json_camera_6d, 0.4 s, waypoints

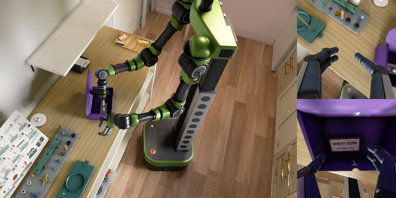R -319 27 1795, -9 58 81, -11 -81 57, 103, tips 0 -60 145, 12 59 147, -12 60 147. L -299 192 1607, -65 54 54, -20 -80 56, 39, tips 0 29 145, 12 -28 146, -12 -28 146. Base. Camera 2434, 9 -59 -80
{"right": {"position": [-0.319, 0.027, 1.795], "rotation": [-0.990, 0.035, -0.140, -0.110, -0.811, 0.575], "gripper": 0.103, "thumb": [0.000, -0.060, 0.145], "index": [0.012, 0.059, 0.147], "middle": [-0.012, 0.060, 0.147]}, "left": {"position": [-0.299, 0.192, 1.607], "rotation": [-0.736, -0.254, -0.628, -0.201, -0.803, 0.561], "gripper": 0.039, "thumb": [0.000, 0.029, 0.145], "index": [0.012, -0.028, 0.146], "middle": [-0.012, -0.028, 0.146]}, "base": [0.000, 0.000, 0.000]}

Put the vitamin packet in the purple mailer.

{"right": {"position": [-0.314, -0.052, 1.819], "rotation": [-0.988, -0.072, -0.140, -0.025, -0.807, 0.589], "gripper": 0.091, "thumb": [0.000, -0.051, 0.147], "index": [0.012, 0.053, 0.148], "middle": [-0.012, 0.054, 0.148]}, "left": {"position": [-0.299, 0.192, 1.607], "rotation": [-0.735, -0.255, -0.628, -0.201, -0.803, 0.562], "gripper": 0.039, "thumb": [0.000, 0.028, 0.146], "index": [0.012, -0.028, 0.146], "middle": [-0.012, -0.027, 0.146]}, "base": [0.000, 0.000, 0.000]}
